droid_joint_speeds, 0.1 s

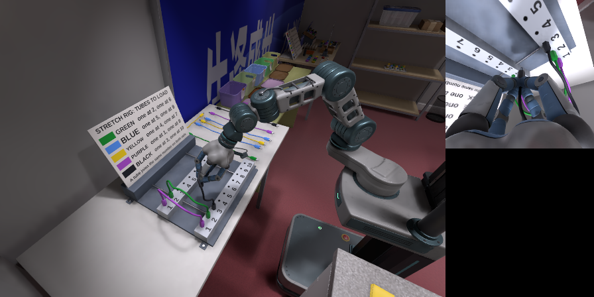R joints 30 -71 34 80 0 35 -45, 647 299 958, 38 33 -86, 0 93 36, 3, tips 0 -9 158, 11 0 157, 0 14 159, -13 0 159. Torso joints 559. Base. Camera 384 711 1515, 31 -69 -66, -91 -42 1

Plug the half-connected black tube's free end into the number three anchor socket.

[-0.64, 1.03, 0.68, -1.01, -0.28, 0.39, -0.18, 1.00, 0.000, 0.000, 0.000, 0.000, 0.000, 0.000, 0.000, 0.000, 0.000, 0.000, 0.000, 0.000, 0.000, 0.000, 0.000, 0.00]
